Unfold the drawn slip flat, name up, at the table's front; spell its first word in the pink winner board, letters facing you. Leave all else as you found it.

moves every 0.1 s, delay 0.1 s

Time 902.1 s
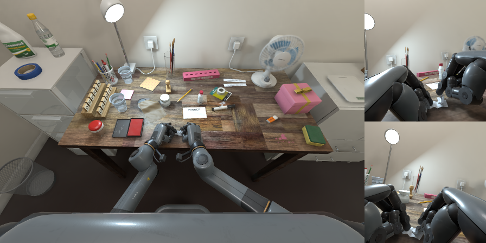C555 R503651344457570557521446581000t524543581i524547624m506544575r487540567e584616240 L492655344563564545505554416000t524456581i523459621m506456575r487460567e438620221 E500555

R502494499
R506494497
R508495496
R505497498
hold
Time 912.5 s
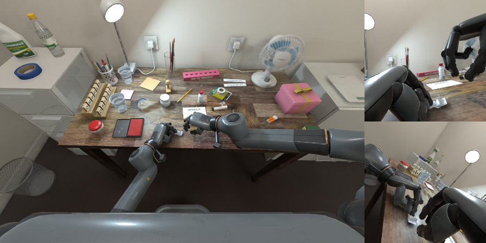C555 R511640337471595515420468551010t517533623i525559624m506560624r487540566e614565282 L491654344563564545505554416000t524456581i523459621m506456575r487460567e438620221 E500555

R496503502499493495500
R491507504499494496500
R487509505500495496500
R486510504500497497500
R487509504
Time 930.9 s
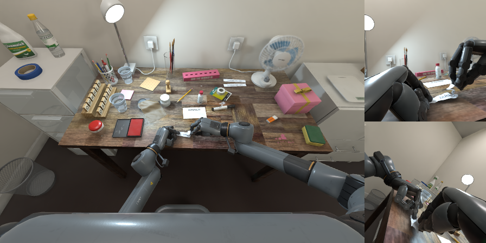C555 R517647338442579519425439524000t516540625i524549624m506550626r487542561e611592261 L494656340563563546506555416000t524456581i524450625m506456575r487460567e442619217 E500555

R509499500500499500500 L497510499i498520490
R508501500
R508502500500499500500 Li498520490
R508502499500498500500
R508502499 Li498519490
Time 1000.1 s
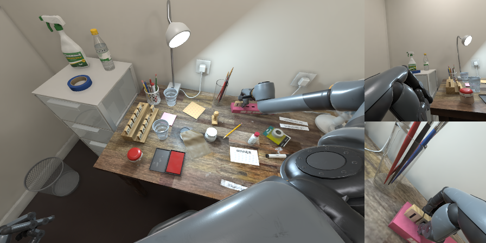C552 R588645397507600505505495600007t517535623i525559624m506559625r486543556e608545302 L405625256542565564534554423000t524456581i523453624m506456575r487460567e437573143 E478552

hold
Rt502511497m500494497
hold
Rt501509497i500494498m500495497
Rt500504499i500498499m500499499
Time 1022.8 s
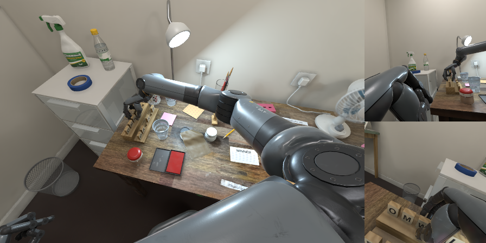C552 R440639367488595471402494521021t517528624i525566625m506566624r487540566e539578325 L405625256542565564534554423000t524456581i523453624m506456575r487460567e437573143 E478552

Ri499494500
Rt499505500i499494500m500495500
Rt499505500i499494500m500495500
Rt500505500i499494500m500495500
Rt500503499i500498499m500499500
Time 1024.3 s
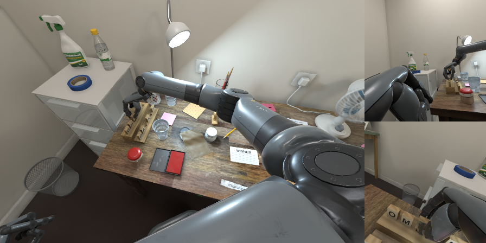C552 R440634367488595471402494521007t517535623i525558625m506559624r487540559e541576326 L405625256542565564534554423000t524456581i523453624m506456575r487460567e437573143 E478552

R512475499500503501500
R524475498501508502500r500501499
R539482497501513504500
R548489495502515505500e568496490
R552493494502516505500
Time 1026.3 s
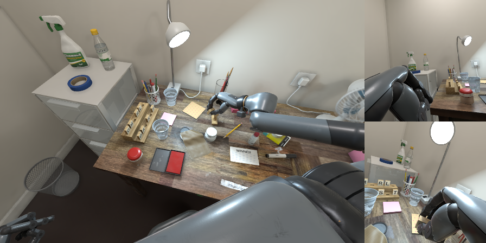C552 R543622364454588512459467585007t517535623i525558625m506559624r487542557e622554272 L405625256542564564534554423000t524456581i523453624m506456575r487460567e437573143 E478552

R553504515502511502500
R552504518501511503500
R550504520501511503500
R548504521502510502500
R546504522502510502500
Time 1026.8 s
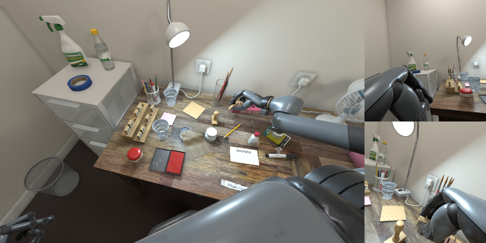C552 R568623374452585522476463590007t517535623i525558625m506559624r487542557e623554266 L405625256542565564534554423000t524456581i523453624m506456575r487460567e437573143 E478552

R546504523501510502500
R546504522501510502500
R545503523502510503500
R545504523502510503500
R543506522501510502500
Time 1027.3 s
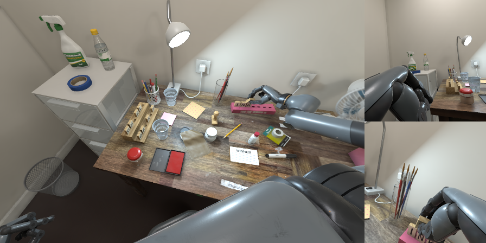C552 R593625387453582533495460591007t517535623i525558625m506559624r487542557e622555271 L405625256542565564534554423000t524456581i523453624m506456575r487460567e437573143 E478552

R535515518501508501500
R525523513501506501500
R513523507
R504519502
R500511500
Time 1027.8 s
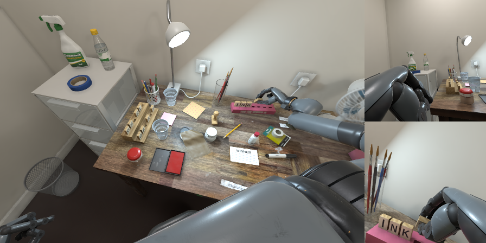C552 R605635393454580538504459591007t517535623i525558625m506559624r487542557e619564277 L405624256542565564534554423000t524456581i523453624m506456575r487460567e437573143 E478552

hold
hold
hold
R499505500497499500500
R499510500495498500500
R500509501
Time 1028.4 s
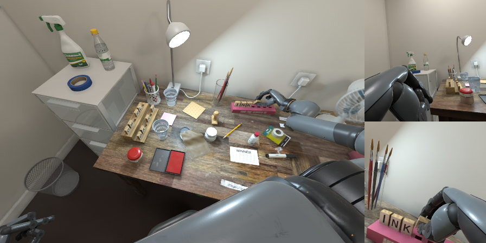C552 R605638393454582535503462593007t517535623i525558625m506559624r487542557e619564280 L405625256542565564534554423000t524456581i523453624m506456575r487460567e437573143 E478552

R500507500
R500505500499500500500
R500504499
R501502498
R503502497
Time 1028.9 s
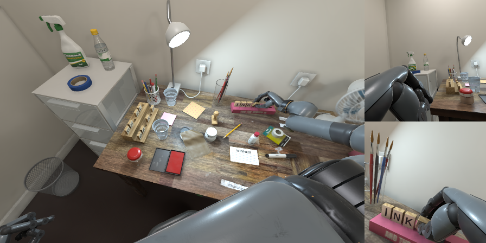C552 R605641393454582534503464593007t517535623i525558625m506559624r487542557e618565280 L405625256542565564534554423000t524456581i523453624m506456575r487460567e437573143 E478552

R502501499496500499500
R500501501492501498500
R499500504490501497500
R498501504490501496500
R498501505489501495500
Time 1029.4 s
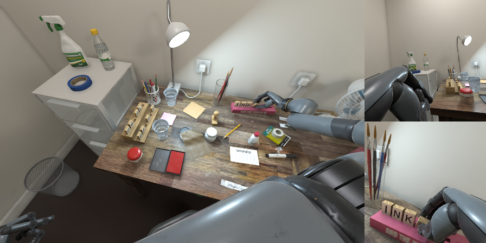C552 R605641394457587524503474597007t517535623i525558625m506559624r487542557e617558286 L405625256542565564534554423000t524456581i523453624m506456575r487460567e437573143 E478552

R498502505489500496500
R498502505490500495500
R497503505490500495500
R497504505490500495500
R496504504491500496500
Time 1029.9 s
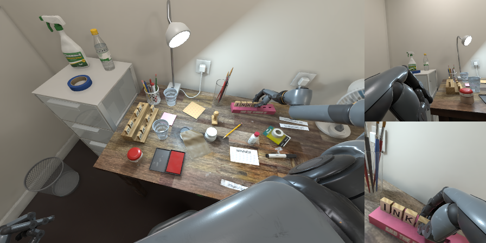C552 R605642396466594507503493600007t517535623i525558625m506559624r487542557e612552296 L405625256542565564534554423000t524456581i523453624m506456575r487460567e437573143 E478552

R498503502495500497500t500512496r500501499
hold
hold
R500501501
hold
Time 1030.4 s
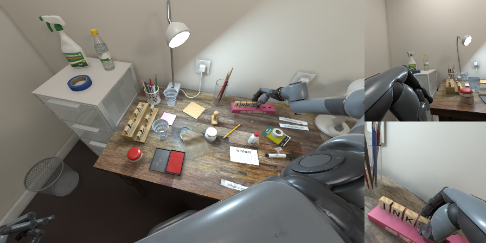C552 R604643397469595502503499600007t517535623i524558625m506559624r486543556e611550298 L405625256542564564534554423000t524456581i523453624m506456575r487460567e437573143 E478552

R500501500
hold
hold
R500500500
hold
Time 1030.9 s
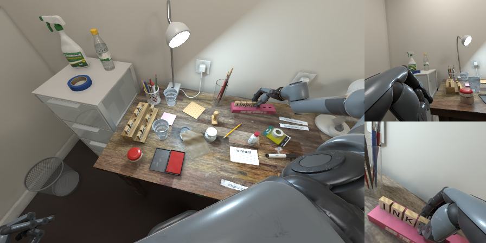C552 R604642396469595502503499600007t517535623i524558625m506559624r486543556e611550298 L405625256542565564534554423000t524456581i523453624m506456575r487460567e437573143 E478552

hold
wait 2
Rt500507498i500496499m500497499
Rt500501500i500499500m500499500
Rt500499500i500501500m500501500
Rt500499500i500502500m500502500
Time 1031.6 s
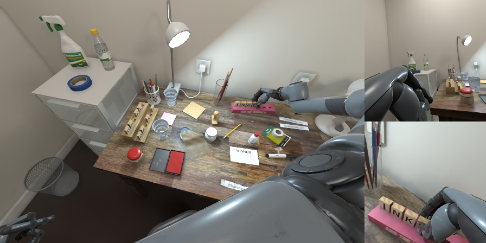C552 R604642396469595502503499600009t516533624i525559625m506559624r486543556e611550298 L405625256542565564534554423000t524456581i523453624m506456575r487460567e437573143 E478552

Rt500498500i500502500m500503500
Rt500498500i500503500m500503500
Rt500495500i501506500m500505500r500499503
Rr500499505
Rm500503500r500499505
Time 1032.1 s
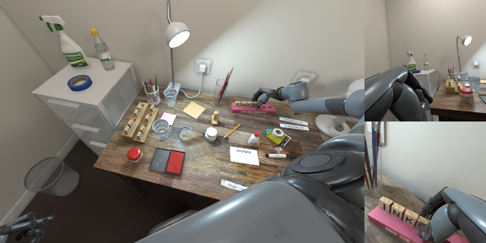C552 R604643396469595502503499600018t516529624i525564625m506564624r487542558e611550298 L405624256542565564534554423000t524456581i523453624m506456575r487460567e437573143 E478552

Rr500499505
R500496500r500499505
R499487500r500499505
R494478497500499500500
R484472491500496500500
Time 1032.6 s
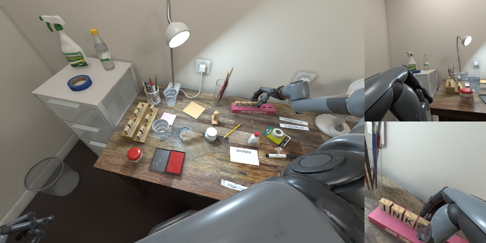C552 R604639396469595502503499600022t516527624i525566625m506566624r487540566e612546297 L405624256542565564534554423000t524456581i523453624m506456575r487460567e437573143 E478552

R472475484500494500500
R462483478500492500500
R457490475500490501500
R456492475501490501500
R456493475501490500500
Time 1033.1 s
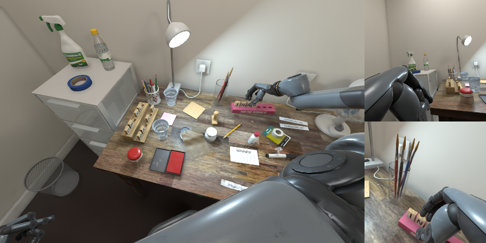C552 R585629386469595498489498599022t516527624i525566625m506566624r487540567e614534290 L405625256542565564534554423000t524456581i523453624m506456575r487460567e437573143 E478552

R455492475500490500500
R455492475500490501500
R456492475500490501500
R455493476500490500500
R453493479501490500500
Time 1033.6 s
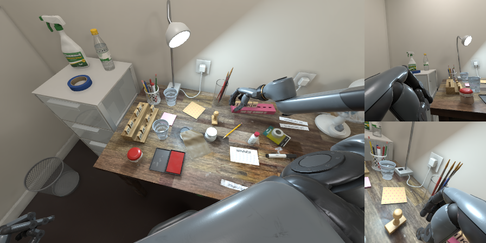C552 R558624370470595493468497595022t516527624i525566625m506566624r487540567e613529287 L405625256542565564534554423000t524456581i523453624m506456575r487460567e437573143 E478552

R452494482500489501500
R453494487500489501500
R454495490500490500500
R451496494500490500500
R452496497500490500500
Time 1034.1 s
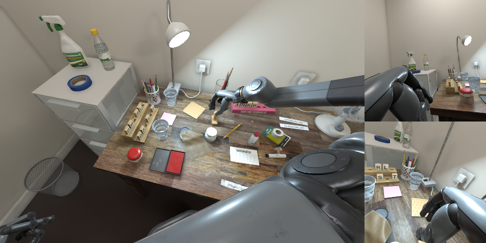C552 R531622363472595489450495587022t516527624i525566625m506566624r487540567e611534294 L405624256542565564534554423000t524456581i523453624m506456575r487460567e437573143 E478552

R460497499500491500500
R467498500500493500500e484502523
R470499500500494499500e482495524
R463497502501492499500e476493528
R454498501501490500500e471495531
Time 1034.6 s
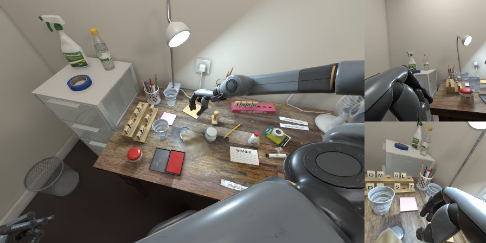C552 R513621362474595485440496580022t516527624i525566625m506566624r487540567e602536308 L405624256542565564534554423000t524456581i523453624m506456575r487460567e437573143 E478552

R449497502501490500500e468499531
R448498501501489500500e465500530
R448499498501488500500e462499528
R448500496501488500500e460498525
R449502494501488500500e459501522
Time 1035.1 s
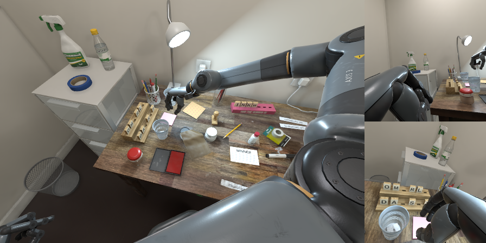C552 R485620362478596481424495565022t516527624i525566625m506566624r487540567e582535324 L405624256542565564534554423000t524456581i523453624m506456575r487460567e437573143 E478552

R449503491502487500500e459507519
R449505488502486500500e460514516
R451506486501486500500e461518513
R451506485501486501500e462518510
R451507484501485501500e459519507
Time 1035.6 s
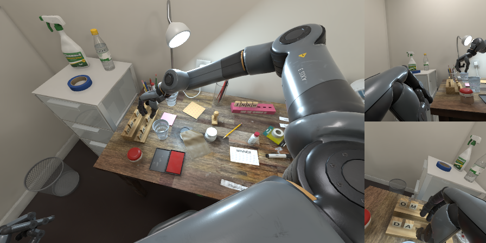C552 R457623356484596477410495542022t516527624i525566625m506566624r487540567e559543332 L405625256542565564534554423000t524456581i523453624m506456575r487460567e437573143 E478552

R455509485501486500500e460522504
R460510486501488500500e463522501
R472512490501492501500
R487515496501496501500
R497512499
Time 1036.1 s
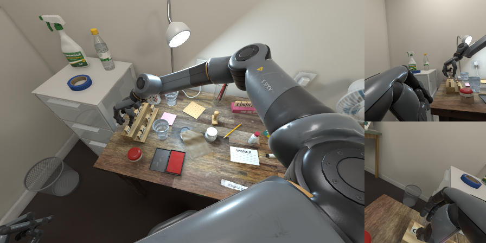C552 R437630349489596476402494521022t516527624i525566625m506566624r487540567e543553332 L405624256542565564534554423000t524456581i523453624m506456575r487460567e437573143 E478552

hold
hold
R500505500
R500510500
R500512500
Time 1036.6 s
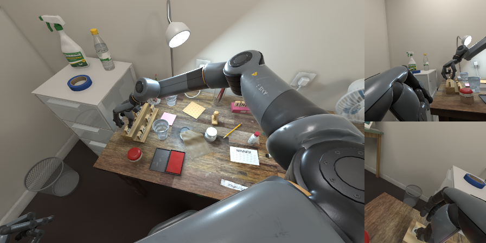C552 R436633349489596476402494521022t516527624i525566625m506566624r487540567e542555332 L405624256542565564534554423000t524456581i523453624m506456575r487460567e437573143 E478552

R500511500
R499511500
R499510500
R500506499
hold
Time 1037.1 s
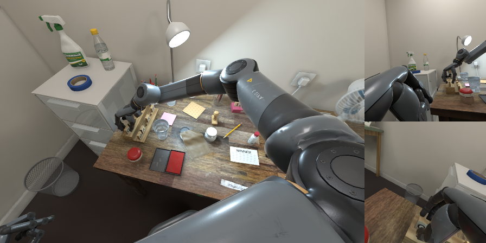C552 R436638349489596476402494521022t516527624i525566625m506566624r487540567e541559331 L405624256542565564534554423000t524456581i523453624m506456575r487460567e437573143 E478552

hold
hold
Rt501503500i500497500m500498500
Rt501505500i499494500m500496500
hold
Rt500504500i499494500m500496500
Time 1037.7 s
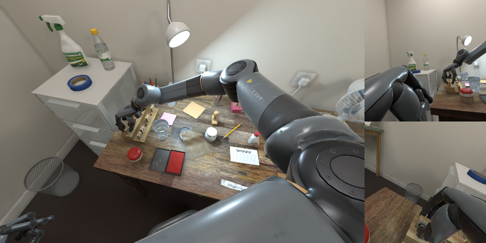C552 R436638349489596476402494521013t517532624i525561625m506562624r487540567e541559331 L405624256542565564534554423000t524456581i523453624m506456575r487460567e437573143 E478552

Rt500504500i499494500m500496500
Rt500504500i499494499m500496500
Rt500499500i500499499m500496500
R500500500t500504499i500496499m500499500
Rt501510497i500494498m500498498r500500498
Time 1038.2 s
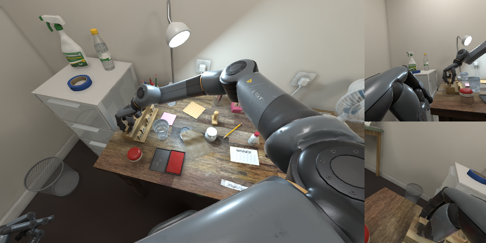C552 R436638349489596476402494521010t517532624i524558625m506559625r487540567e541559331 L405624256542565564534554423000t524456581i523453624m506456575r487460567e437573143 E478552

Rt501515496i499492498m500497498r500500497
Rt501514495m500496497
Rt502514496i499492497m500495498r500500497
R500499500t502513496i499491497r500500497
R500493501r500500497
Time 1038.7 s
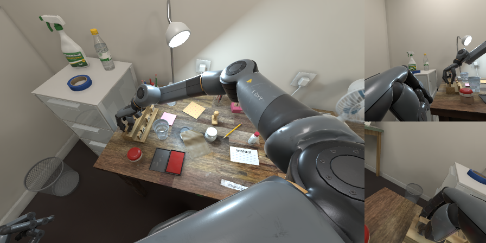C552 R436638349489596476402494521007t516534623i524557625m506559624r487540562e541559331 L405624256542565564534554423000t524456581i523453624m506456575r487460567e437573143 E478552

R500487501r500500497
R500482500
R502478500r500501497
R512475503500503501500
R524475507501507502500
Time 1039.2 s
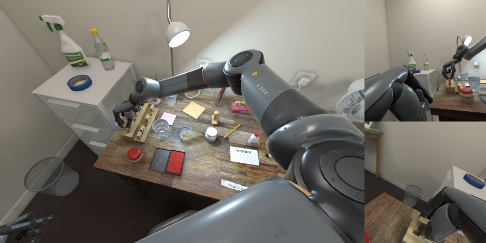C552 R438628349488596476403493523007t517534623i524557625m506559624r487541558e545551332 L405624256542564564534554423000t524456581i523453624m506456575r487460567e437573143 E478552

R537482512502511503500r500501499
R546490515502513504500
R549493515501514504500
R550495515501514504500
R550495513502514504500
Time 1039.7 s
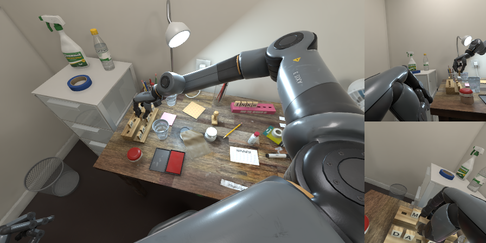C552 R462621357476596485412485546007t517534623i524557625m506559624r487542557e570542329 L405624256542564564534554423000t524456581i523453624m506456575r487460567e437573143 E478552

R550496511502514504500
R551498509501513504500
R552499507501512503500
R552500504501512503500
R549500502501511503500
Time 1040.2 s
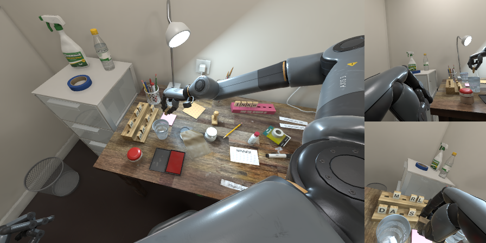C552 R490620362466594495428477566007t517534623i524557625m506559624r487542557e594540316 L405624256542565564534554423000t524456581i523453624m506456575r487460567e437573143 E478552

R541501500501508503500
R533502499501506502500
R529502499501506502500
R527502499501506502500
R527502499500506502500
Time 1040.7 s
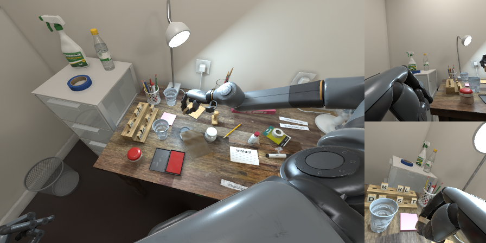C552 R511620362462593503439473575007t517534623i524557625m506559624r487542557e609545300 L405624256542565564534554423000t524456581i523453624m506456575r487460567e437573143 E478552

R527501499500506502500
R528502499501506502500
R529502500501506502500
R531502500501506502500
R533502501501506502500
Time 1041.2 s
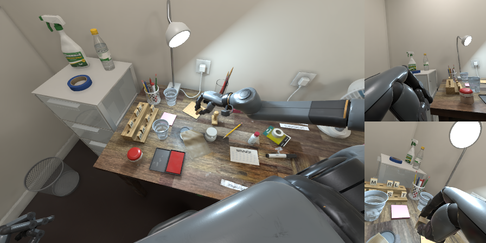C552 R525621362460591508447470580007t517534623i524557625m506559624r487542557e618551285 L405624256542565564534554423000t524456581i523453624m506456575r487460567e437573143 E478552

R537503502501507502500
R544503504501509502500
R550503506501510502500
R552503510501510503500
R550503513501510503500
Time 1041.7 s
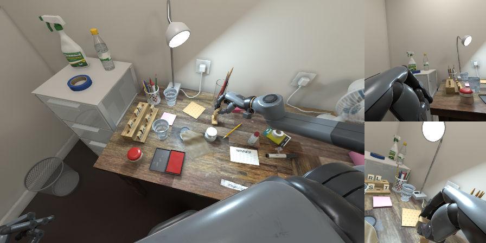C552 R552622366457589517464466587007t517534623i524557625m506559624r487542557e623560267 L405624256542564564534554423000t524456581i523453624m506456575r487460567e437573143 E478552

R549503516502509502500e499520480
R547503518502509502500e497520486
R547504519501509503500e496518493
R546503520501509502500t503513496r500501499
R546503521501509502500
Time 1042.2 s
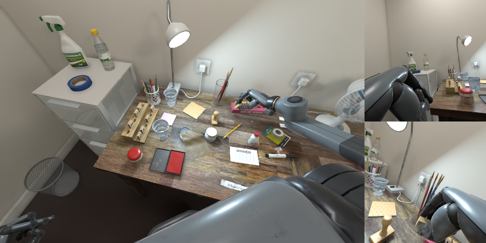C552 R576624376457586526479462590007t517534623i524557625m506559624r486543557e622569260 L405625256542565564534554423000t524456581i523453624m506456575r487460567e437573143 E478552

R546503521501509502500
R546503521501509502500
R546503521502509502500
R546504520502509502500
R543508518501508502500
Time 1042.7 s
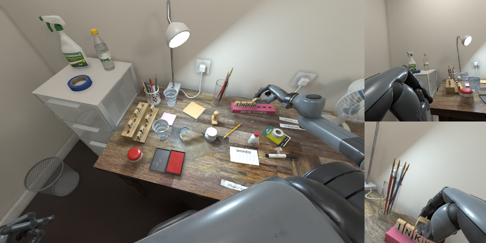C552 R604625389458583536498459591007t517534623i524557625m506559624r486543556e619576264 L405625256542565564534554423000t524456581i523453624m506456575r487460567e437573143 E478552

R534516515501507502500
R523523511501505501500
R511523506
R502517502
hold
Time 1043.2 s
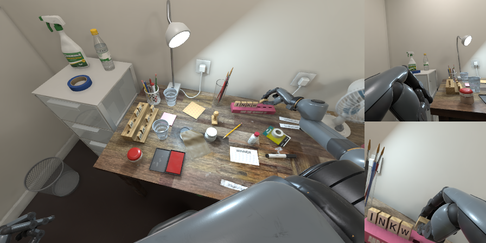C552 R613635393459582539504458591007t517534623i524557625m506559624r486543556e613584271 L405625256542565564534554423000t524456581i523453624m506456575r487460567e437573143 E478552

hold
hold
R500500500
R500503500499500500500
R500508500497497502500
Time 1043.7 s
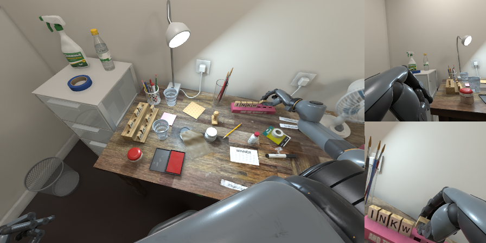C552 R613636393459583539504459591007t517534623i524557625m506559624r486543556e613584271 L405625256542565564534554423000t524456581i523453624m506456575r487460567e437573143 E478552

R500509500496496503500
R500509500
R500507500
R500505499
R500503499
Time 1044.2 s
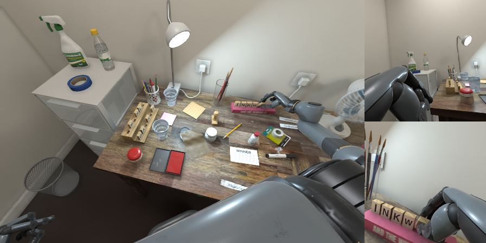C552 R613640393456583534502462593007t517534623i524557625m506559624r486543556e612585275 L405625256542565564534554423000t524456581i523453624m506456575r487460567e437573143 E478552

R502502497
R503501497498500500500e500501499
R502501500495500499500e503494504
R500500503492501497500
R499500504490501496500
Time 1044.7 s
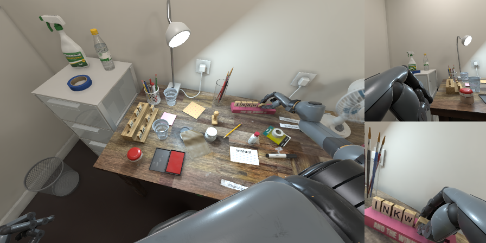C552 R614641393457586529502469595007t517534624i524557625m506559624r486543556e613582276 L405624256542565564534554423000t524456581i523453624m506456575r487460567e437573143 E478552

R498501504489501496500
R499502504489501496500
R498503505490500496500
R498504505490500495500
R497504505490500494500
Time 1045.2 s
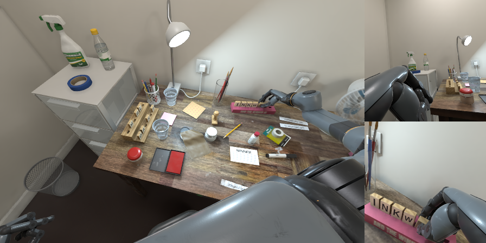C552 R613642395466593510501489599007t518534624i524558625m506558624r486543556e614572285 L405624256542565564534554423000t524456581i523453624m506456575r487460567e437573143 E478552

R497505505490500495500
R498504504492500496500
R499503502
hold
Rt500513496i499490496m500497499
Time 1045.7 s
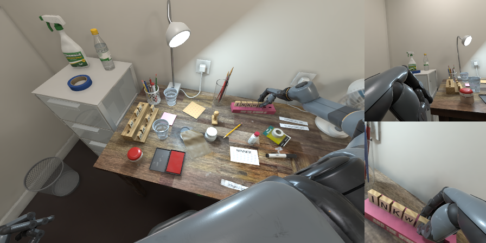C552 R613642396470595502502498600007t518534624i524557625m506558624r486543556e613568291 L405624256542564564534554423000t524456581i523453624m506456575r487460567e437573143 E478552

hold
hold
R500501501500500500500
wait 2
R500501500
R500500500500500500500
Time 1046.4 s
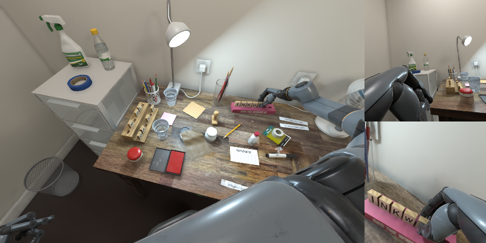C552 R613642396471596502502498600007t518534624i524557625m506558624r486543556e613567291 L405624256542564564534554423000t524456581i523453624m506456575r487460567e437573143 E478552

hold
R500501501
hold
Rt500511497i499492497m500498499
Rt500504499i500497499m500499500
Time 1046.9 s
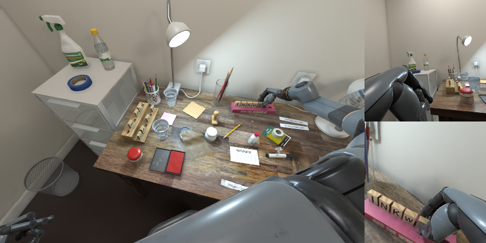C552 R613642396471596502502499600007t517534624i524557625m506558624r486543556e613567291 L405624256542564564534554423000t524456581i523453624m506456575r487460567e437573143 E478552

Rt500499500i500501500m500501500
Rt500499500i500501500
Rt500499500i500502500m500502500
Rt500498500i500502500m500503500
Rt500495500i501506500m500505500r500499501
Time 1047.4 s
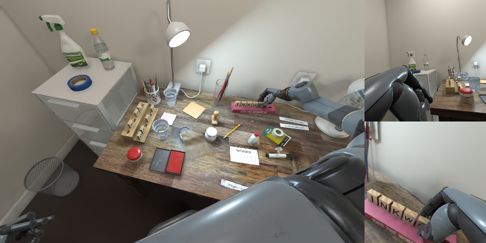C552 R612643396471596502502499600011t517532624i525560625m506560624r486543556e613567291 L405624256542565564534554423000t524456581i523453624m506456575r487460567e437573143 E478552

Rt500495500i501507500m500505501r500499505
Rr500497506
Rm500502501r500498507
Rr500499505
Rm500501500r500500504
